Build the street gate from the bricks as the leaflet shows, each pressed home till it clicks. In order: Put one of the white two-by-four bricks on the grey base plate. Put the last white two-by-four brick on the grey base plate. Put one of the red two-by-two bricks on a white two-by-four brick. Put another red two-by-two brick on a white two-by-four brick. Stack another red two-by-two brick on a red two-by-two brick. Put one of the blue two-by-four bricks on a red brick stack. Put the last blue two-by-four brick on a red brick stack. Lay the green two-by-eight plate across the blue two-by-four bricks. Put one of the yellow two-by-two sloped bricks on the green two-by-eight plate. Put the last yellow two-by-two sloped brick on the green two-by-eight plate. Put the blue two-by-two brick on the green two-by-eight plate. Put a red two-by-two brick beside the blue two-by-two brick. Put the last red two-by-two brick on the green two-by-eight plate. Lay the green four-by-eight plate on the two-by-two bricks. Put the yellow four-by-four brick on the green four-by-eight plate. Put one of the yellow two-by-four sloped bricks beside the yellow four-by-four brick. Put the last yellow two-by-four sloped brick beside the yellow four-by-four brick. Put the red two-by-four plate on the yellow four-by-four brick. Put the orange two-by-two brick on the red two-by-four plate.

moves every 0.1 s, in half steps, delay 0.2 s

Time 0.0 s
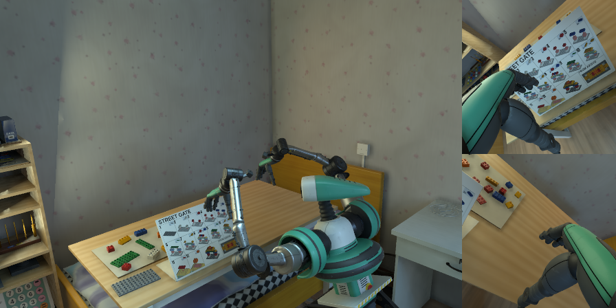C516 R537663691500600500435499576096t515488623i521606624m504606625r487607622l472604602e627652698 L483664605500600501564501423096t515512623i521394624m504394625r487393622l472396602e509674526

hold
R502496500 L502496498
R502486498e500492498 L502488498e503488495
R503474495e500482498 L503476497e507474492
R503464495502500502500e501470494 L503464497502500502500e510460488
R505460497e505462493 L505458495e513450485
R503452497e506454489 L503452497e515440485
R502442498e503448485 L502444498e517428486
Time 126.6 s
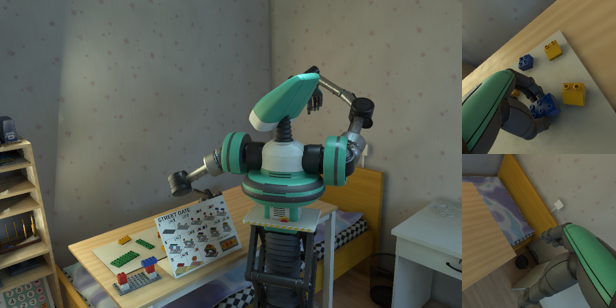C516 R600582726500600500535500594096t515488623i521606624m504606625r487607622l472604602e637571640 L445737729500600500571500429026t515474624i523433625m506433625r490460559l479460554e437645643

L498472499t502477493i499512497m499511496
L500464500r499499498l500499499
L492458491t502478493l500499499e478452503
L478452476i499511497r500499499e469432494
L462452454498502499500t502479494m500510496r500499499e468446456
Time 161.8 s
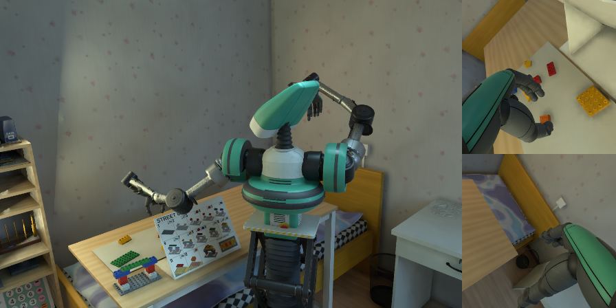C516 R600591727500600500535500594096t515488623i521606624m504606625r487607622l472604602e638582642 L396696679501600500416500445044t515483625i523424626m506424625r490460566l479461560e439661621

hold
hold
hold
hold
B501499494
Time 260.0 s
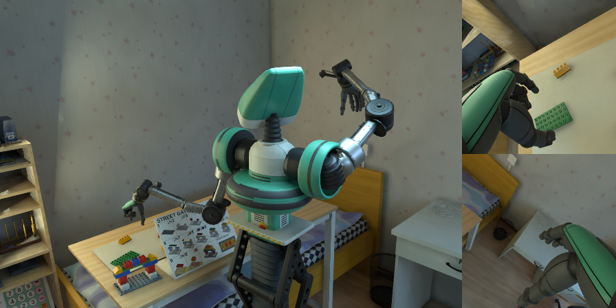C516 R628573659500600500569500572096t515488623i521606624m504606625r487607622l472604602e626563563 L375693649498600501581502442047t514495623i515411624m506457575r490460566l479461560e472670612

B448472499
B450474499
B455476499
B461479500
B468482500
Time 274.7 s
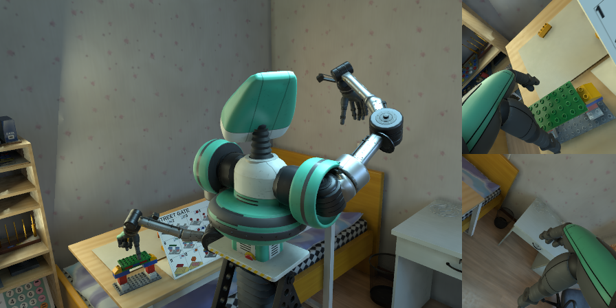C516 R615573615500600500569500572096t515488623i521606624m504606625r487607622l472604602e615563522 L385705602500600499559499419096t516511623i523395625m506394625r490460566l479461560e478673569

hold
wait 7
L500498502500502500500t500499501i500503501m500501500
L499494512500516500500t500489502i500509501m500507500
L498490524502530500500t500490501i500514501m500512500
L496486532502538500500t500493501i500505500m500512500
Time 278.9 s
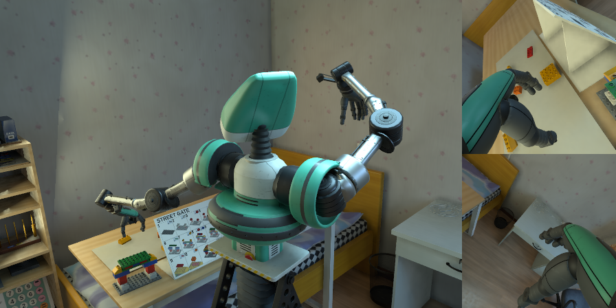C516 R615573616500600501569499572096t515488623i521606624m504606625r487607622l472604602e614563524 L376699642499600501421500438075t515498624i524409625m506408625r490460566l478461560e424640589

B515548500
B516551500
B515548500
B513539500
B509526500
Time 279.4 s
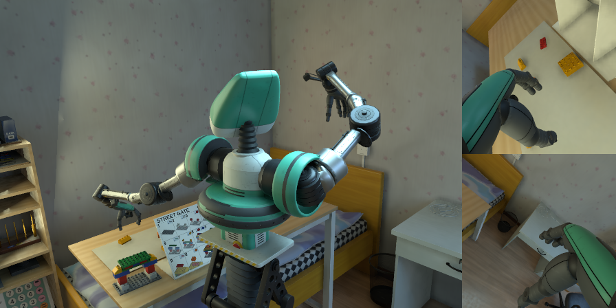C516 R601573642501600500569500572096t515488623i521606624m504606625r487607622l472604602e603563545 L363702666500600500421500438075t515498624i524409625m506408625r490460566l478461560e414640609

hold
hold
hold
hold
hold
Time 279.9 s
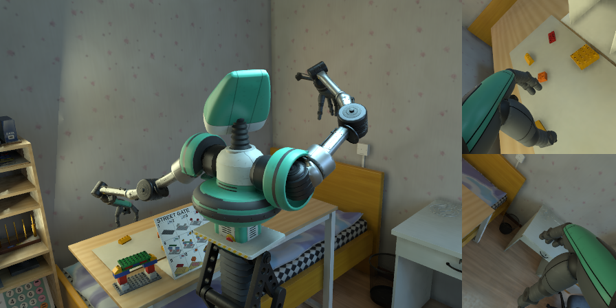C516 R601573643500600500569500572096t515488623i521606624m504606625r487607622l472604602e600563551 L362700669499600501421500438075t515498624i524409625m506408625r490460566l478461560e411640615

hold
hold
hold
hold
hold
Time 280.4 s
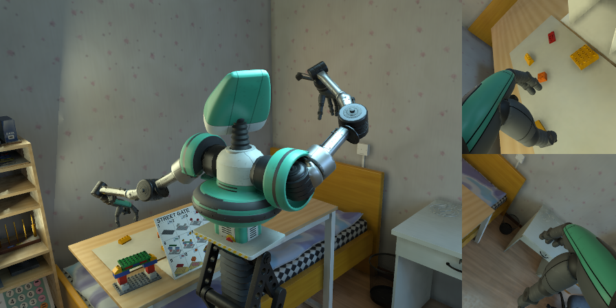C516 R600573645500600500569500572096t515488623i521606624m504606625r487607622l472604602e600563551 L361701670499600500421500438075t515498624i524409625m506408625r490460566l478461560e410640616

hold
L516508500500514500500
L533514498500530500500
L544518496500540500500
L547516495500540500500
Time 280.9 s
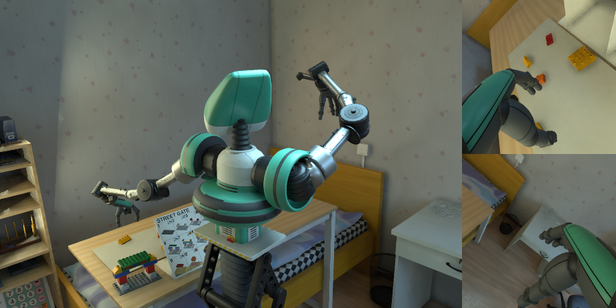C516 R600573644500600500569500572096t515488623i521606624m504606625r487607622l472604602e600563551 L366702669499600501414500449075t515498624i524409625m506408625r490460566l478461560e412641615

L549518493500540498500
L547518493500540498500
L547518495500542498500
L547518495500542500500
L547518495500540500500
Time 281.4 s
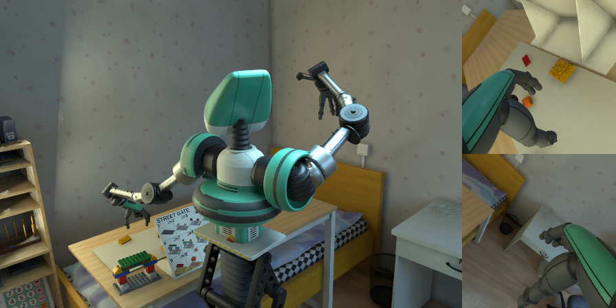C516 R600573644500600500569500572096t515488623i521606624m504606625r487607622l472604602e600563551 L377707668500600501402500482075t515498624i524409625m506408625r490460566l478461560e415646616

L547516495500540498500e509514490
L547516493500540498500e499506485
L547518493500542498500e492500482
L547518493500540498500e490498483
L547520495500540500500e489496485
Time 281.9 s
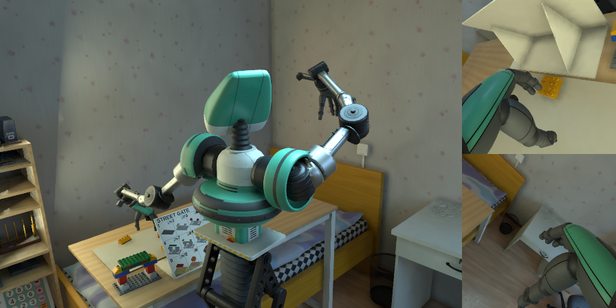C516 R600573644500600500569500572096t515488623i521606624m504606625r487607622l472604602e600563551 L388711667500600501401499514075t515498624i524409625m506408625r490460566l478461560e417649613

L547518495500540500500e488492489
L547516495500542498500e485486492
L547516495500540498500e482484496
L547518493500540498500e484482498
L547518493500540498500e483480502
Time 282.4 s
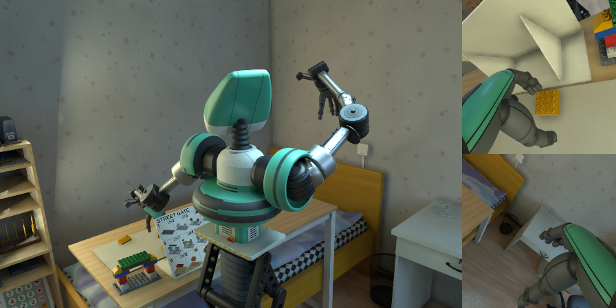C516 R600573644500600500569500572096t515488623i521606624m504606625r487607622l472604602e600563551 L400716666500600500412499547075t515498624i524409625m506408625r490460566l478461560e414647610

L547516495500540498500e484476508
L545516494500538498500e487478511
L538514495500534500500e495488511
L524508495500522500500
L511504498
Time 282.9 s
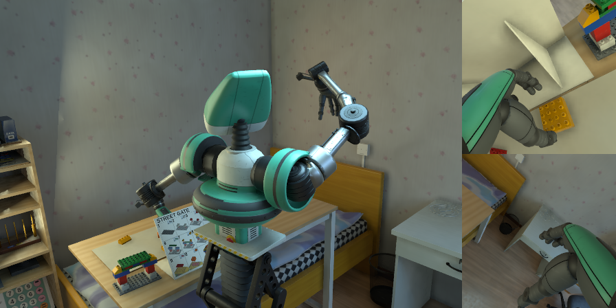C516 R600573644500600500569500572096t515488623i521606624m504606625r487607622l472604602e600563551 L412721665500600500434500575075t515498624i524409625m506408625r490460566l478461560e410642611

hold
hold
hold
hold
L497520503
L496542509
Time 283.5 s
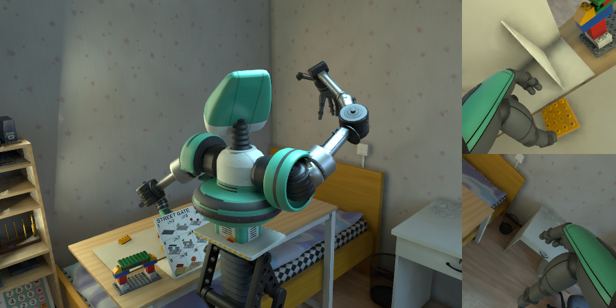C516 R600573644500600500569500572096t515488623i521606624m504606625r487607622l472604602e600563551 L412721665500600500435500576075t515498624i524409625m506408625r490460566l478461560e411642612

L496558509500502500500
L498558510
L499550504
L501536502500500498500
L500518498
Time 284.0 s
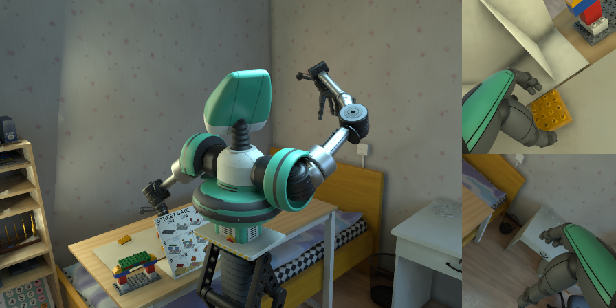C516 R600573644500600500569500572096t515488623i521606624m504606625r487607622l472604602e600563551 L411734667500600500436500577075t515498624i524409625m506408625r490460566l478461560e417646619

L500506500
L500500500
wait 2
Lt500493500i500507500m500506500
Lt500488500i500512500m500511500
Lt500494501i500503501m500502500
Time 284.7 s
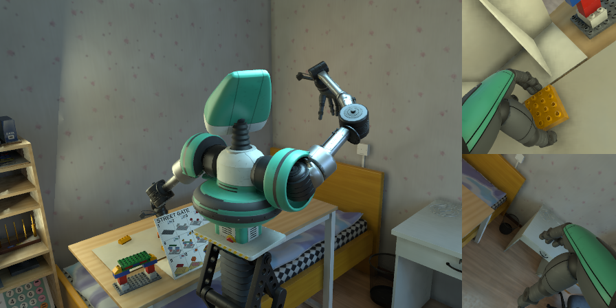C516 R600573644500600500569500572096t515488623i521606624m504606625r487607622l472604602e600563551 L411736667501600500436500577075t515498624i524409625m506408625r490460566l478461560e418647621

Lt500485499i500506500m500506499r500500498l501500498
Lt501474497i499512499m500510498r500500497
Lt502468494i499517498m500515497l501500497
Lt502470494i499517498m500515497r500500497
Lt503468493i499519498m499517497r500500497l501500497
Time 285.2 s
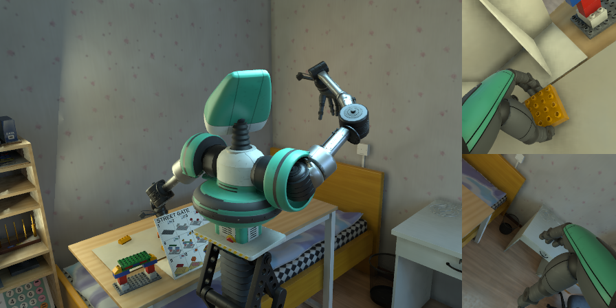C516 R600573644500600500569500572096t515488623i521606624m504606625r487607622l472604602e600563551 L411736667501600500436500577059t515488625i524415625m506415625r490460564l479461558e418647621

Lr500500497
Lt503469494i498518498m499516497r500500497l500500498
Lt503471494i498517498m500515497r500500497l500500498
L500498500t502475496i499515499m500512498l500500498
L500490500t502477496i499513499m500511498r500499498l500499498
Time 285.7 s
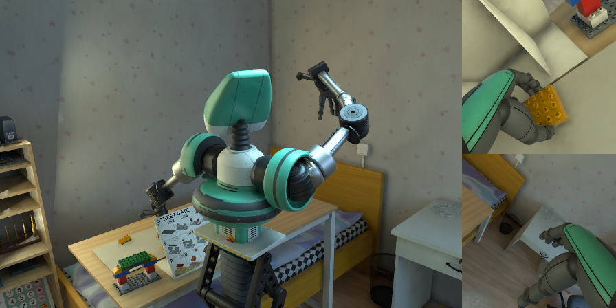C516 R600573644500600500569500572096t515488623i521606624m504606625r487607622l472604602e600563551 L411736667501600500436500577058t515489625i524416625m506416625r491460559l479461554e418647621

L500478500t501479497
L499468498i499512499m500510499r499499498l500499499
L497460497500498502500r499499499l500499499
L491448502500488502500
L483434510500478500500t502477497i499514499m499512498r500498499l500499499
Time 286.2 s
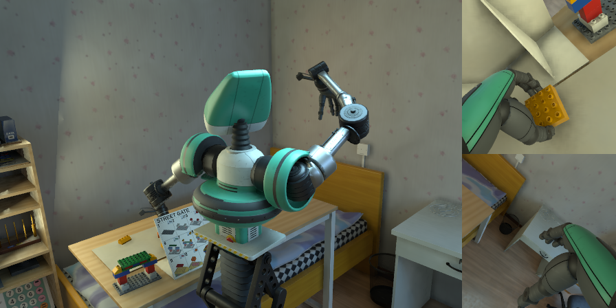C516 R600573644500600500569500572096t515488623i521606624m504606625r487607622l472604602e600563551 L411730667500600500436500576059t515489624i524416625m507415625r490459557l479459552e415645618

L469422517500468500500t502475496
L458414521500462500500
L448414520498460500500t502474496
L441418515498460500500
L430426500500460502500
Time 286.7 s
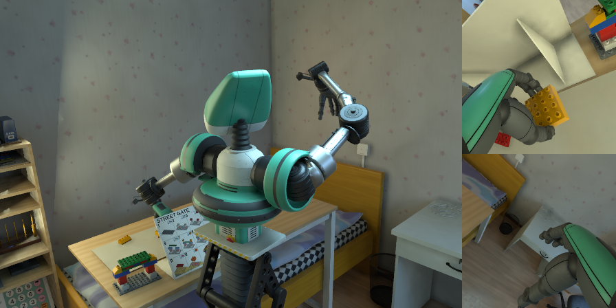C516 R600573644500600500569500572096t515488623i521606624m504606625r487607622l472604602e600563551 L402709671501600500416500554058t515489625i524416625m506416625r490457556l478458551e409639613

L422438483500458502500
L415454467500458500500
L415468453498460500500
L420480438500460500500
L431490426500460502500e483492432
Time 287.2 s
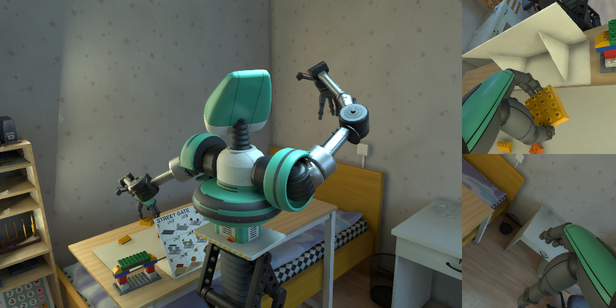C516 R600573644500600500569500572096t515488623i521606624m504606625r487607622l472604602e600563551 L382696664501600500402501522058t515489625i524416625m506416625r490457556l478458551e404634607

L453498413500460502500
L476504404498460501500
L498510397498460500500
L512514396500460500500
L522518398500460500500
